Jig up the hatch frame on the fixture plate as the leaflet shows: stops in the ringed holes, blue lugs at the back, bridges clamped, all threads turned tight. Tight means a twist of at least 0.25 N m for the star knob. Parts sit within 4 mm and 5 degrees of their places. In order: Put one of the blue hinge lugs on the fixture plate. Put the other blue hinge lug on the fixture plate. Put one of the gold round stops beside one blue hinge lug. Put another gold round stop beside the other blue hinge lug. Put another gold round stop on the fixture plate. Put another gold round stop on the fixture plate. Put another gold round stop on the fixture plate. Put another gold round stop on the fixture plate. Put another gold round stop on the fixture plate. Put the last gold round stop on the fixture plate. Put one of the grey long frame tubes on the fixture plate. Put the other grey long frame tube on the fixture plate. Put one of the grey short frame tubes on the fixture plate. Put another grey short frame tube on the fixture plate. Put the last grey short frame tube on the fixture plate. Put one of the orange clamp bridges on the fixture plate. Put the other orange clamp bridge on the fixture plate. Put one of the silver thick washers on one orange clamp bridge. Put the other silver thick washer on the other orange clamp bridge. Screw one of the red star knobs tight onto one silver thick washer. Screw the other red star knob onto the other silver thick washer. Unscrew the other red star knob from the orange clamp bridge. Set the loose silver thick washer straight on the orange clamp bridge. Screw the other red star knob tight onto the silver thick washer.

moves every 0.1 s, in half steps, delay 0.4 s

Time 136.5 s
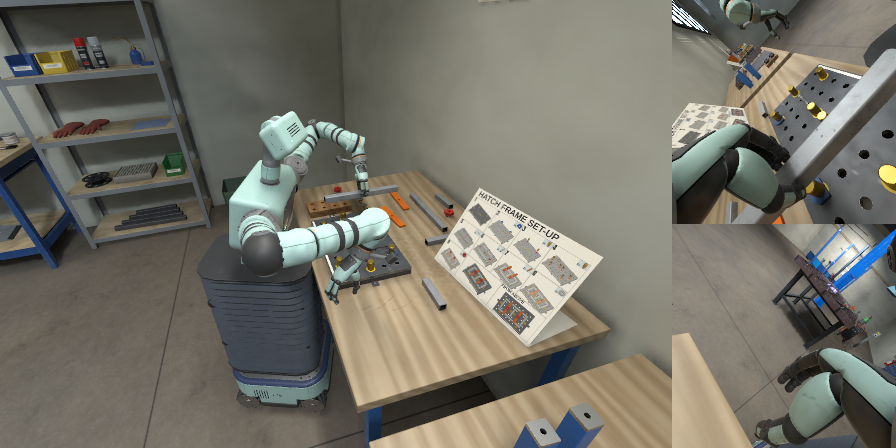C533 R493658407499600500413499450045t512510604i518568605m503568606e452602384 L511660553499600500479499598019t513477604i519445605m504445606e468617634

L463512443498560501500
L465510442498558501500
L465510442500558500500
L464512445500558500500
L464512445500558500500
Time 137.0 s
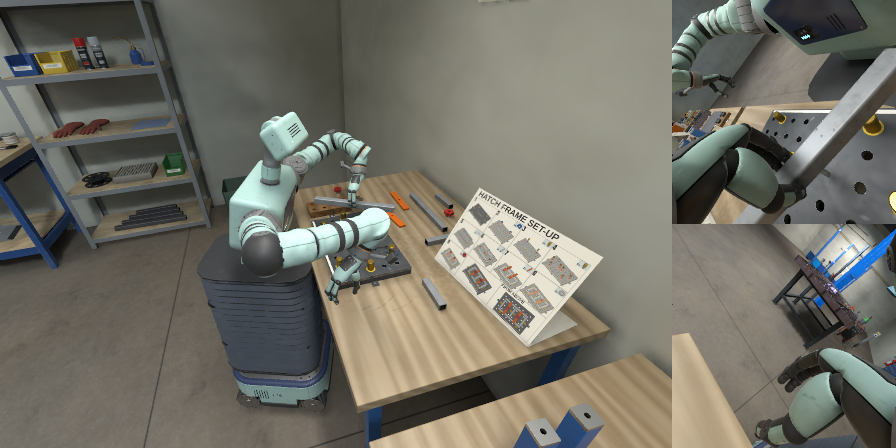C533 R493658407499600500413499450045t512510604i518568605m503568606e452602383 L502664536500600500535500594019t513477604i519445605m504445606e491630623

L464512445500558500500
L464512445500556500500
L468514451497550499500
L474516462497540499500
L483514478500524500500
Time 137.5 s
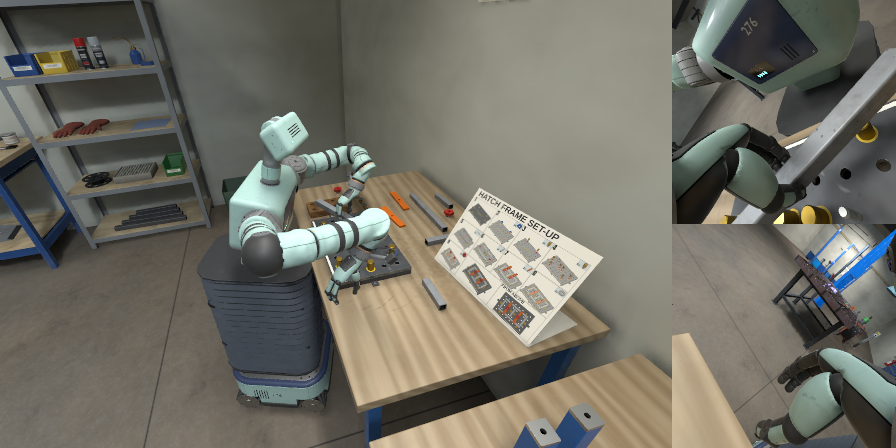C533 R493658407499600500413499450045t512510604i518568605m503568606e452602383 L493669520499600501580500560019t513477604i519445605m504445606e509638600

L491508492500510500500
L496502500
hold
hold
hold
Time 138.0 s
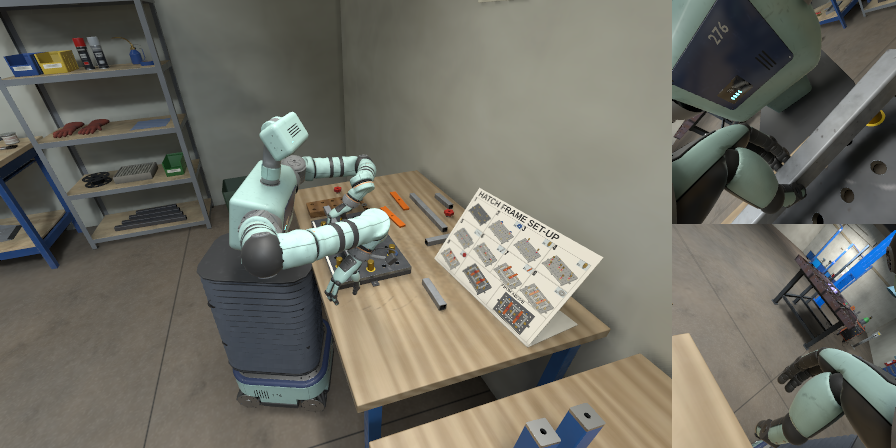C533 R493658407499600500413500450045t512510604i518568605m503568606e452602383 L486675510499600501596500527019t513477604i519445605m504445606e515642583

hold
hold
hold
L498492504
hold
